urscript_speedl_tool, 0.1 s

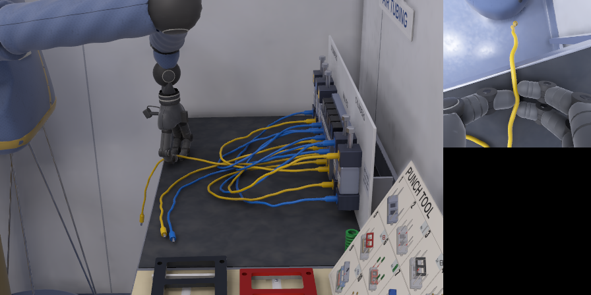R -157 817 1789, 4 100 -1, 38 -1 92, 0, tips 0 -13 159, 15 9 160, -15 9 161. Base. Camera 821, -1 40 92, 100 3 0

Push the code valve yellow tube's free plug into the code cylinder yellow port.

speedl(in_tool([-0.002, 0.002, -0.014, 0.00, 0.00, 0.00]), a=5)
rq_move(255)
set_thumb([0.000, 0.000, 0.000])
set_index([0.000, 0.000, 0.000])
set_middle([0.000, 0.000, 0.000])
set_base([0.000, 0.000, 0.00])
